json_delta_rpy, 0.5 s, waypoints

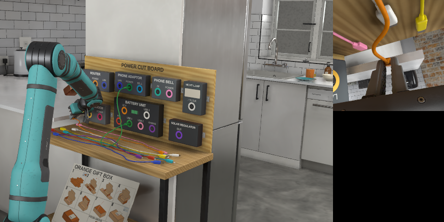R 612 599 60, 1 81 -59, -100 2 0, 10. Camera -525 -1259 545, 68 70 -20, 72 -69 4

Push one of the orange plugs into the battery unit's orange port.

{"arm": {"position": {"x": -24.0, "y": -59.8, "z": 70.2}, "rotation": {"roll": -3.4, "pitch": -0.2, "yaw": -21.4}, "grip": 0.00}}
